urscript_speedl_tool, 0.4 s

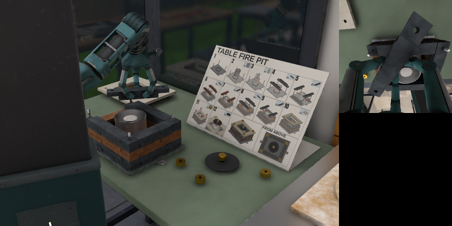R -111 444 1069, 0 100 0, 16 0 -99, 41, tips 0 -34 152, 22 13 150, -22 13 150. Base. Camera 603, -1 44 90, 100 2 0

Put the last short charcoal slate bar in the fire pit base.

speedl(in_tool([-0.147, -0.017, 0.005, 0.00, 0.01, -1.08]), a=5)
rq_move(211)
set_thumb([0.000, 0.000, 0.000])
set_index([0.000, 0.000, 0.000])
set_middle([0.000, 0.000, 0.000])
set_base([0.000, 0.000, 0.000])
